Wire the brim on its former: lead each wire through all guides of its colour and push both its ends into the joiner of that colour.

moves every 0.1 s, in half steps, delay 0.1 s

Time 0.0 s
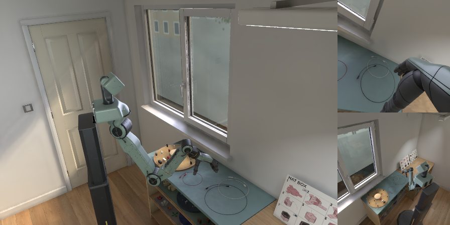C524 R539764610500600500596500528115t519487648i527625649m505626650r484626645e456771611

hold
B501500496
B504500486
B508500472
R501500498 B512500460
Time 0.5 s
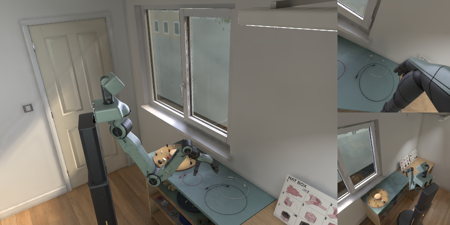C524 R539764607500600500597500526115t519487648i527625649m505626650r484626645e457771610

B515499451
R501502498 B517499445
B517499444
B516499446
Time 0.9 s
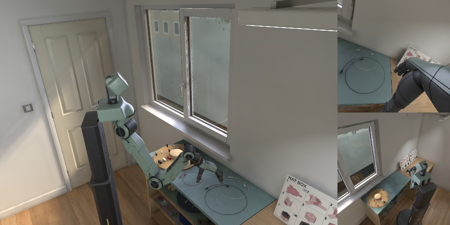C524 R543765585500600500599500510115t519487648i527625649m505626650r484626645e461771602

B515499450
B513499458
B509500469
R500498502 B505500482
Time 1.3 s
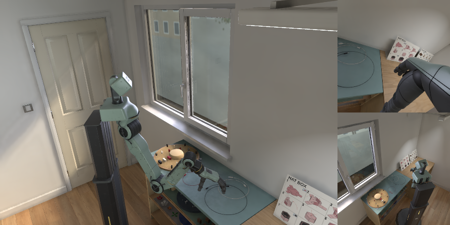C524 R543765566500600500600500497115t519487648i527625649m505626650r484626645e464771593

R499498504
hold
hold
hold
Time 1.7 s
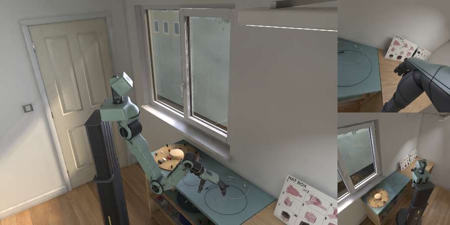C524 R542765562500600500600500494115t519487648i527625649m505626650r484626645e465771591

hold
R500498500
R500484500e500486500
R500468500e500468500
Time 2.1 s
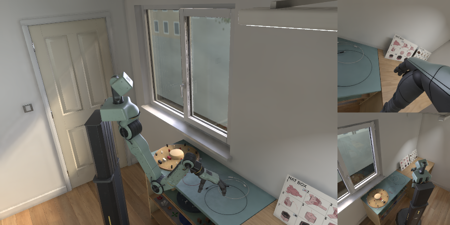C524 R542765562500600500600500494115t519487648i527625649m505626650r484626645e465771591

R500456500e500458500
R498456500e502456500
R500460500e500460500
R500472500e497468503
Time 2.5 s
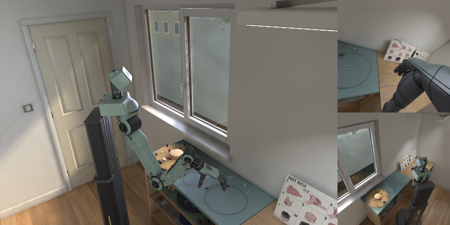C524 R542755562500600500600500494115t519487648i527625649m505626650r484626645e465763590

hold
hold
hold
hold
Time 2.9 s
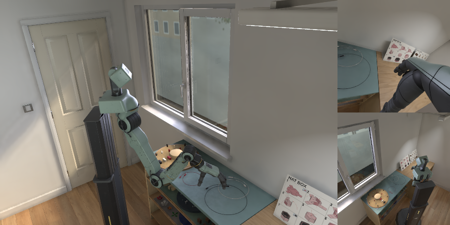C524 R542752562500600500600500494115t519487648i527625649m505626650r484626645e464759591

hold
R500498500
Ri498500500m500490500r500497500
Ri496500500m500464493r500471500
Ri494500499m501438469r501436480
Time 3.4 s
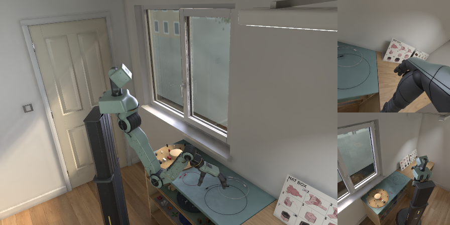C524 R542752562500600500600500494115t519487648i527625649m505625650r484626645e465759591

Ri494500499m502444451r502433450
Rm504469452r503459443
Rr502487463
Rr501498486
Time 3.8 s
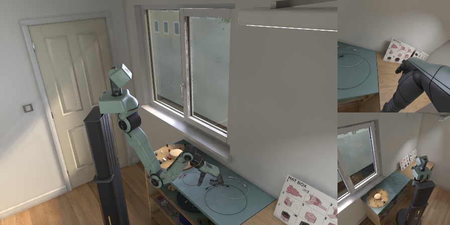C524 R542752562500600500600500494083t519487647i520625648m507554601r486549598e465759591

Rm500500497r500500493
Rr500501495
hold
hold
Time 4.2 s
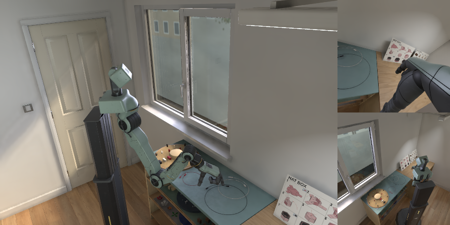C524 R542752562500600500600500494083t520487647i519625648m508553590r487548581e465759591

R510500508500496500500t500502501i500491502
R523500519500492500500t500506501i500488502
R541500533500488500500t500509501i500487501
R554500542500484500500t500511501i500489500
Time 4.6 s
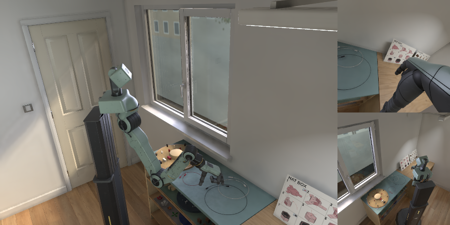C524 R545752564500600500600500497077t520489648i519616650m508553590r487548580e466758591

R560500551500480500500i500490500
R559500555500480500500t500506499i500490495
R552498561500480498500t500505498i501490489
R544498569501478498500t500507499i502491485
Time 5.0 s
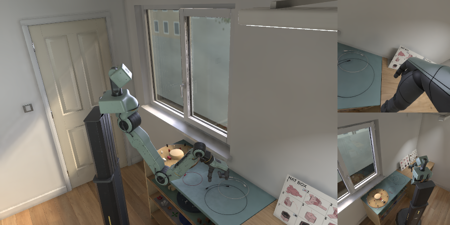C524 R556752573499600500600501509058t520501650i519604650m508553590r487548580e474755593

R537498573501478498500t500508499i502492486
R531500577500478500500t500509495i502491492
R524500579500478500500t501511487i502491497
R516500581501476498500t502511482i501490500
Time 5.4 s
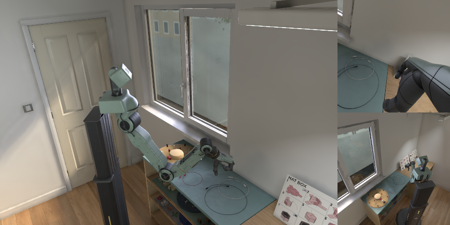C524 R566752590499600500596501528040t520511647i522588631m508553590r487548580e480753598

R510500582501478498500t501510486i500495500
R506500581500478500500t501509493i501495500
R499498581500478500500t501509498i501496500
R495500581502478500500t500507500
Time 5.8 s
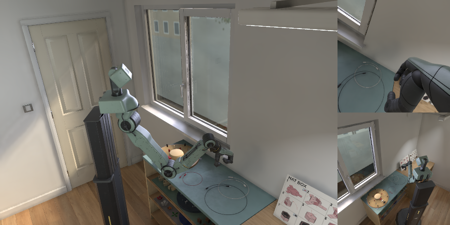C524 R569752608500600499590500544021t522526629i523579631m508553590r487548580e482752605

R487500581502478500500t500506500
R481500581502478500500t500502500
R476500578502478500500t500502500
R472500577500476500500t500503500
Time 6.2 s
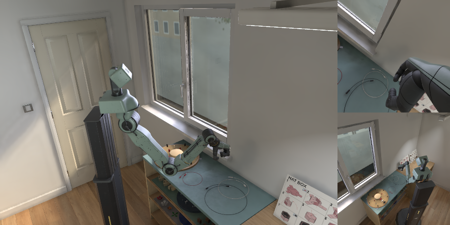C524 R567752627500600500581500559011t522534629i524576631m508553590r487548580e483753612

R465500575500476502500t500502498i500496498m500500499r500500499
R458500572502478501500t500501500i499500500
R455504569502478500500t500501499i500499499
R452512563500478500500t500501501i500501501
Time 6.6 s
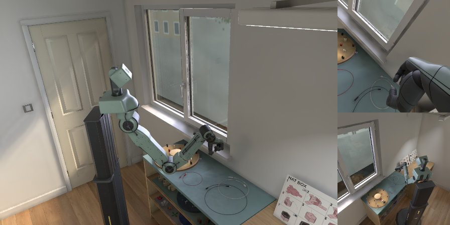C524 R560752644500600500569500572008t522536628i524574630m508553589r487548579e481755618

R446522559500480502500t500501500m500500501
R444530555502480501500
R442536549502480501500
R441538545500480500500
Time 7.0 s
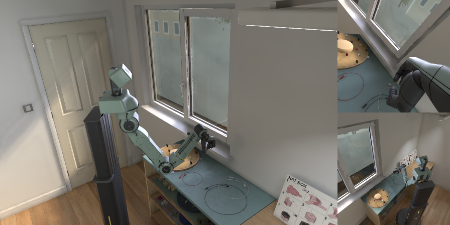C524 R550756656500600499559500581008t522537629i524575631m508553590r487548579e473759623

R440544540500480500500
R440550531500482502500
R441552527500484502500
R440554525502484500500
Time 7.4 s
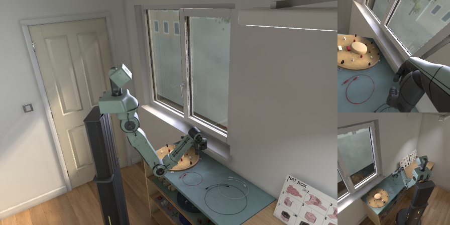C524 R535767666500600499544500590008t522537629i524575631m508553590r487548579e461764625

R439554521502484500500
R439554519500484502500
R437552511500484502500
R433550504500484500500
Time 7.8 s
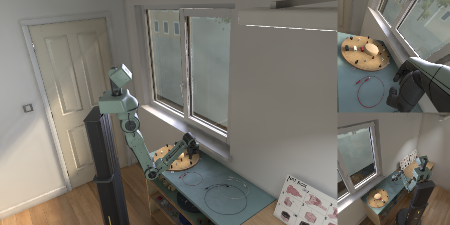C524 R523777671500600500534500594008t522537629i524575631m508553590r487548579e447769623

R432550500500486500500
R429550497500486500500
R431548496500486500500
R438544499500486502500
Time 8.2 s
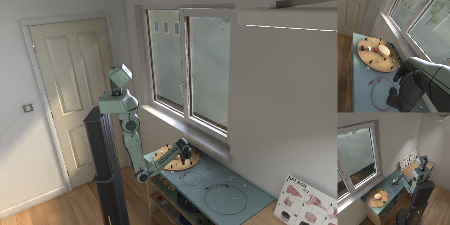C524 R506790672500600500522500598008t522537629i524575631m508553590r487548579e431771620

R452534499500490502500
R471522499500494500500
R487510499500496500500
R496502499
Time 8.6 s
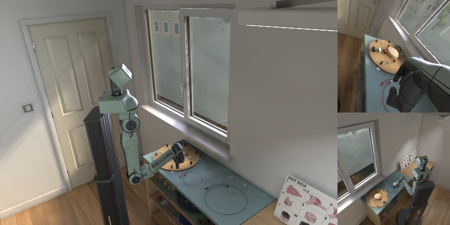C524 R496797672500600500514500599008t522537629i524575631m508553590r487548579e420771616

R500500500
hold
hold
hold
R505504505502508500500
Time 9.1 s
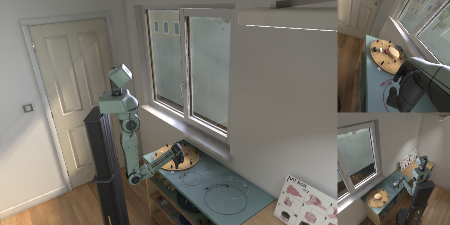C524 R495798672500600500513500599008t522537629i524575631m508553590r487548579e420771616

R512510514502520500500
R520520522502534500500
R525528527502546500500
R524532529504554499500
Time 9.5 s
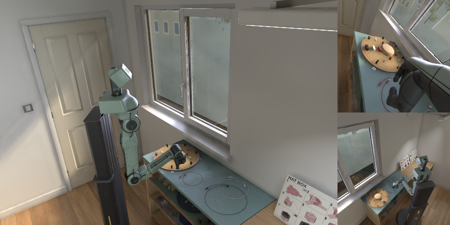C524 R499801675500600501532499595008t522537629i524575631m508553590r487548579e418771615

R519530528503558497500
R514530523503556495500
R511528520503552495500
R507528519503550495500
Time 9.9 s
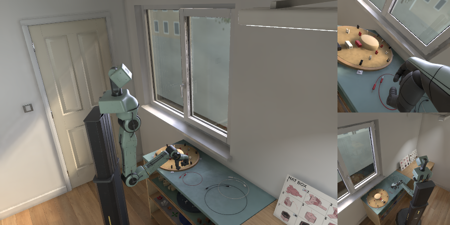C524 R503807681501600502564498577008t522537629i524575631m508553590r487548579e414770611

R504528516503548495500
R503526514503546497500
R501526512501546498500
R499526511499546496500
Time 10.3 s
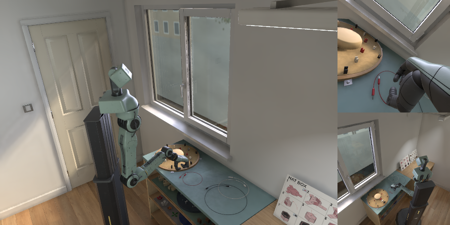C524 R504814684504600503590495544008t522537629i524575631m508553590r487548579e413770608

R496526507501548496500
R493528506501550498500
R491530504500552498500
R488530503499554496500
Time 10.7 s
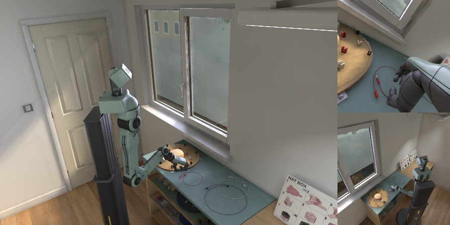C524 R503819686507600501599493513008t522537629i524575631m508553590r487548579e418770609

R484530500499556496500
R479530497500556498500
R480526493500548498500
R484520494500532500500
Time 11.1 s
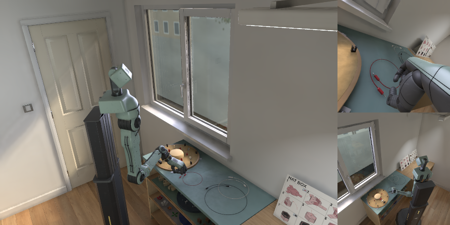C524 R499827685510599497594490467008t522537629i524575631m508553590r487548579e424771616

R491512496500518500500
R495506497499508502500
hold
hold
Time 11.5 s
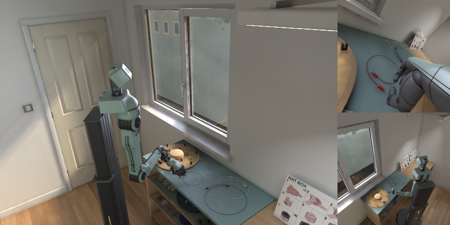C524 R497829684509599495589490456008t522537629i524575631m508553590r487548579e425771619

R500500500500500500500
hold
hold
R504510509
R509522518
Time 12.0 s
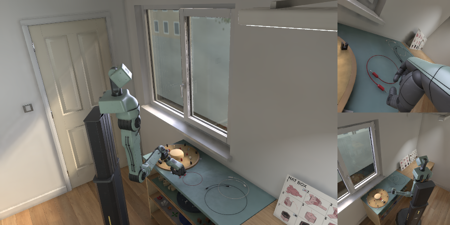C524 R497829685509599495589490456008t522537629i524575631m508553590r487548579e425771619

R511530526
R511534526
R507530519
R502526510
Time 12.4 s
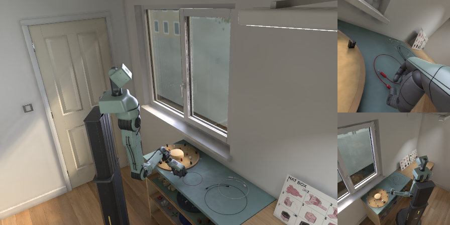C524 R500835689509599495589490456008t522537629i524575631m508553590r487548579e428771625

R501522504
R500518500
hold
hold
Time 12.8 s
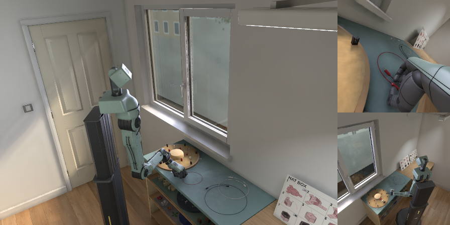C524 R500840691509599495589490456007t522538628i524575631m508553590r487548579e429771627

hold
hold
Rt500502501i500496500
Rt500503501i500495500
Rt500503501i500495500
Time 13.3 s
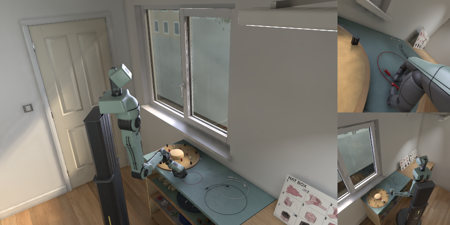C524 R500840691509599496589490456006t522538628i524574631m508553590r487548579e429771627

Rt501503501i501495500
Ri501495500
Rt500503500i501495500
Rt500503500i500495500
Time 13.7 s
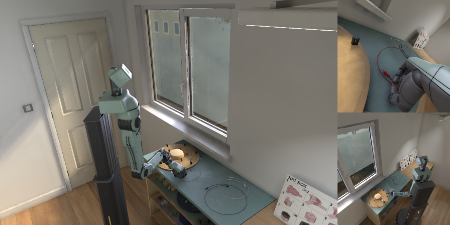C524 R500840691509599496589490456000t522542629i525568631m508553590r487548579e429771627

Rt500501500i500498499m500500499
Rt501504498i501496497m500500496r500500497
Ri501495497r500500496
Rm500500496
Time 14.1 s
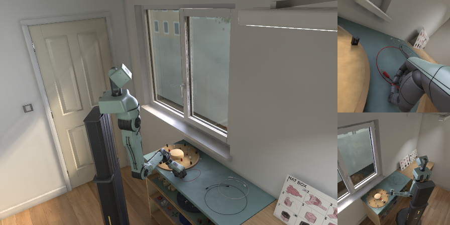C524 R500840691509599496589490456000t522543629i525566631m508553588r487548578e429771627

R500504498m500500496r500500497
Rm500500496r500500497
hold
Rm500500496r500501497
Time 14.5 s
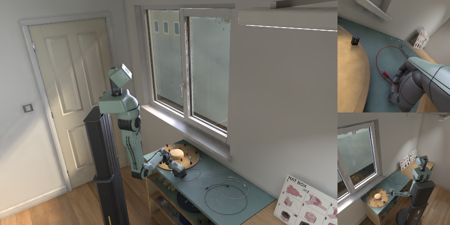C524 R500840691510599496589490456000t522543628i525566630m508553583r487548574e429771627

hold
R500500498
R500492498m500501498r500501498
R500490498
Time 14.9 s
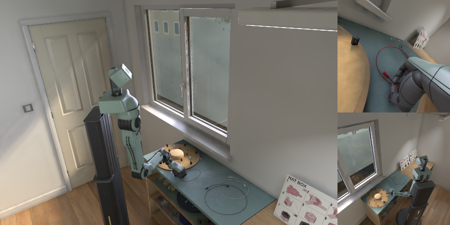C524 R500840691509599496589490456000t522543628i525566630m508553579r487549571e429771627

hold
R500498500
hold
hold
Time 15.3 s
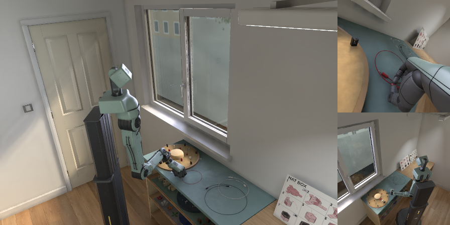C524 R500839691509599495589490456000t522543628i525565631m508554578r487550569e429771626

hold
hold
R500482500t501508497i502493496m500499501r500500501
R500464500t502513494i503488493
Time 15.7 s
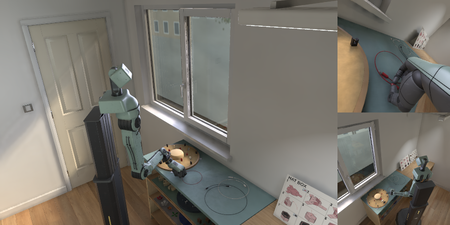C524 R500839691509599495589490456000t522543628i525565631m508554578r487550569e429771626

R500454500i502487492r500501500
R500448500t502513494i499486492m500501499
R500452500t503514492r500501499
R500462500i499486491
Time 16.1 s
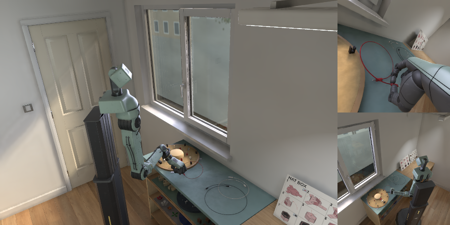C524 R500829691509599496589490456000t521544628i529565631m508553578r487551570e428771625

R500478500t504515492i503485490m500500499r500500499
R500492500
hold
hold
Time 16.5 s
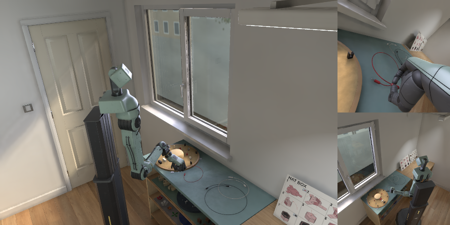C524 R500823691509599495589490456000t521544628i525565631m508554577r487551569e428771625

hold
hold
hold
hold
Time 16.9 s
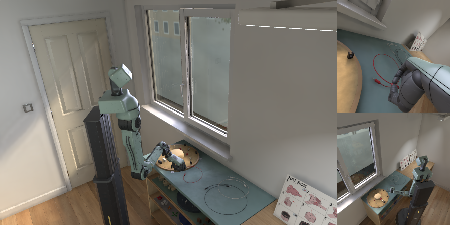C524 R500824691509599495589490456000t522544628i525565631m508554577r487551568e428771625

Rm500500499r500501499
hold
hold
hold
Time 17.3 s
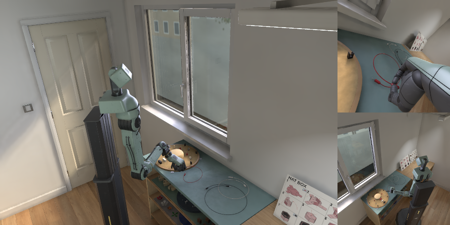C524 R500824691509599495589490456000t522544628i525565631m508554576r487552568e428771625

hold
hold
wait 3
R502492501498498499500
R505482503496496499500
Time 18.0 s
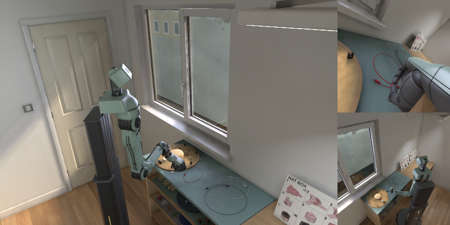C524 R500824691509599495589490456000t522544628i525565631m508554576r487552568e428771625

R507470504494492499500
R509456504491488498500
R514440505487482497500
R516428504483478498500
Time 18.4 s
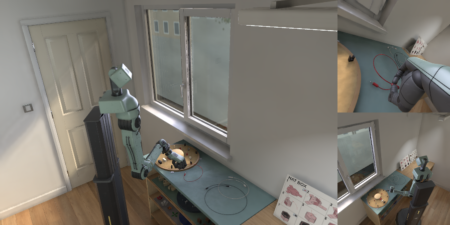C524 R502817691511599491592487462000t522544628i525565631m508554576r487552568e429771627

R517420502481478497500
R515416501481478497500
R514414497479478497500
R512412491478478495500
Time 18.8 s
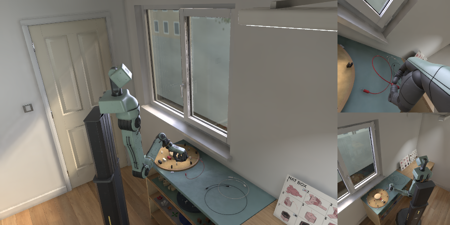C524 R505799692515597480596481481000t522544628i525565631m508554576r487552568e430770630

R509412487477480498500
R506412482477482498500
R504412476477482498500
R503416472475482498500t504514493i504484489
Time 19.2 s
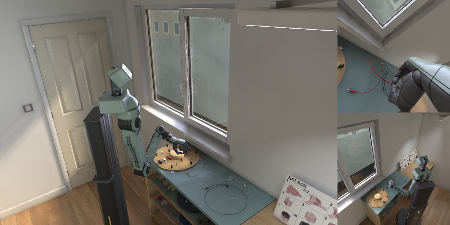C524 R508779688521592467597477499000t522544628i525565631m508554576r487552568e432770633

R501420471475484500500
R497428470477486499500
R497440472482490500500
R497454478485492499500
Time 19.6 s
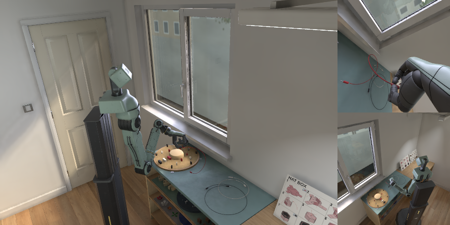C524 R508761681527585454596478516000t522544628i525565631m508554576r487552568e434769637

R498468484490494500500
R498480490494496499500
R499492494496500501500
R500498498
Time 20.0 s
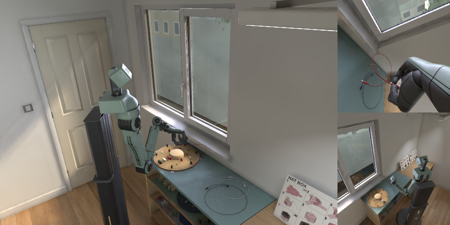C524 R507753677529581449595480523000t522544628i525565631m508554576r487552568e435769639

hold
hold
hold
hold
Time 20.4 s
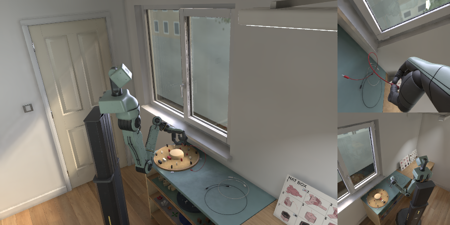C524 R507753677528581448596481522000t522544628i525565631m508554576r487552568e435768639

R495500505500498500500
R487500514500494500500
R477500522500490498500
R465500533500486500500
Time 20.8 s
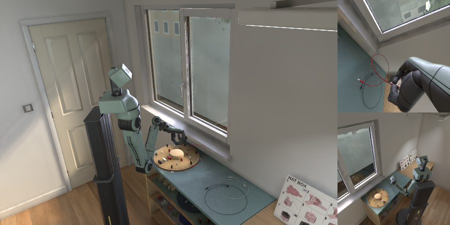C524 R506753678529581449595481524000t522544628i525565631m508554576r487552568e435768639

R453500545500482500500
R444500555500478500500
R433500564500476500500
R429500569500474502500
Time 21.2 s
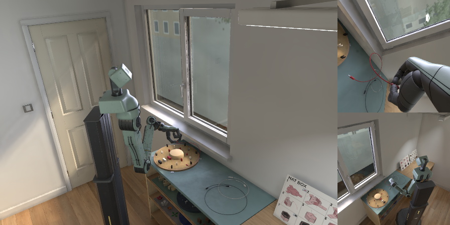C524 R497753688537580453591480537000t522544628i525565631m508554576r487552568e431769640

R427500570500472502500
R429500569500472502500
R434502566502474501500
R439502560502476501500
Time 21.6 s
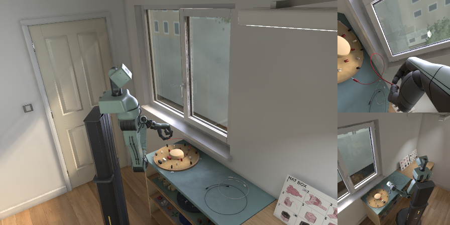C524 R483753702545580460583480553000t522544628i525565631m508554576r487552568e427768643

R450500547500480502500
R462500538500484502500
R476500527500490502500
R485500516500494502500
